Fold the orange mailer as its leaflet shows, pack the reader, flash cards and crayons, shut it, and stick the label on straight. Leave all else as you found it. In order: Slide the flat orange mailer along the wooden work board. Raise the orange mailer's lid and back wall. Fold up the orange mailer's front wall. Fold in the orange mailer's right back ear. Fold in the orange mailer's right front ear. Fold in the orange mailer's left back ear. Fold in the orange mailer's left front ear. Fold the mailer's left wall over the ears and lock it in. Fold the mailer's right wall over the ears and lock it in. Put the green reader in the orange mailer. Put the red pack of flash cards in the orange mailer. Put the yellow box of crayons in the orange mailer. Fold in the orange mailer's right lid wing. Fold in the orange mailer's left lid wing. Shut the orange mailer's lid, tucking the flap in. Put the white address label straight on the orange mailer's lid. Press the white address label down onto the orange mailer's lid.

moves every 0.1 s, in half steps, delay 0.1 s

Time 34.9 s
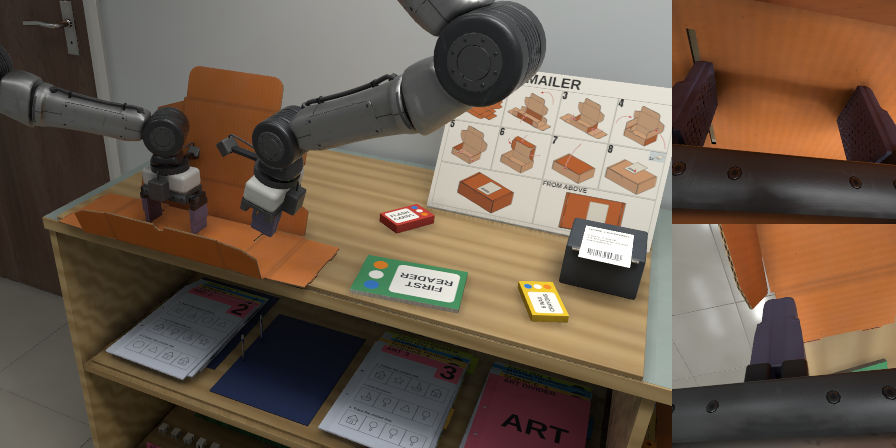C528 R478633485474595519543494590000e545546434 L425654526500600500590500457094e348581523

R567518557489500512500
R556526570494500511500
R548532577500500509500
R542536583503500508500
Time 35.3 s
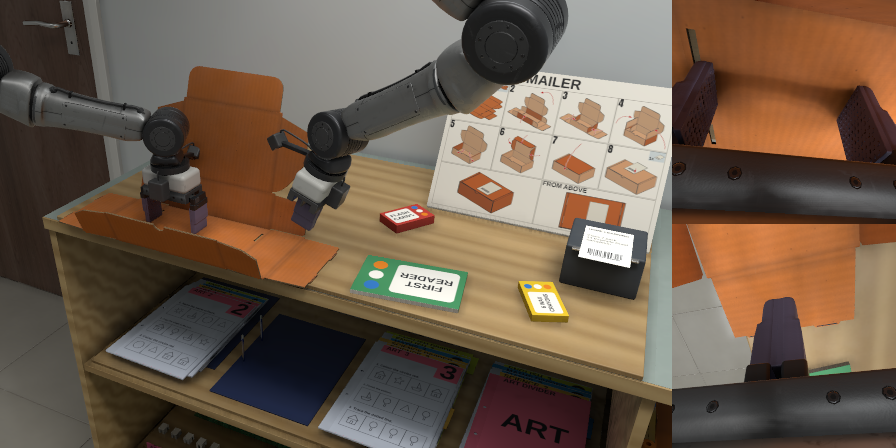C528 R490639501466593516543500590000e551545446 L425654526500600500590500457094e348581523

R541536582502500505500
R542536585502500505500
R540534579503500506500
R524520549
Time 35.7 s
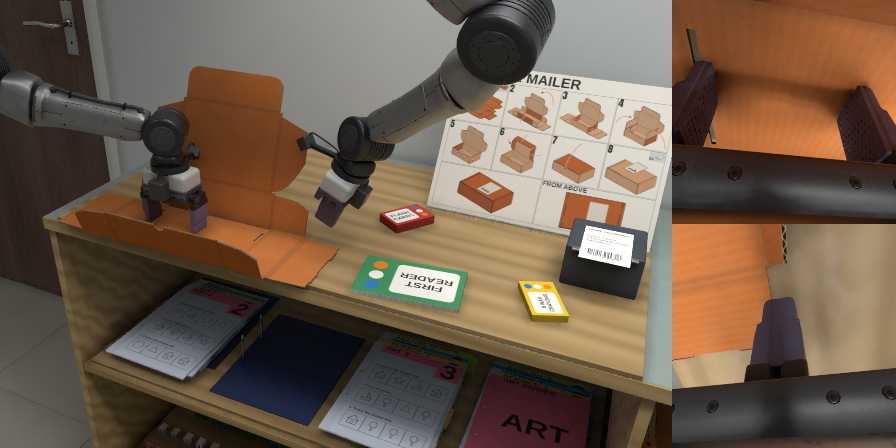C528 R498646517463591518543500590000e551548460 L425654526500600500590500457094e348581523

R509506514
hold
R500500496500500500500
R499500497
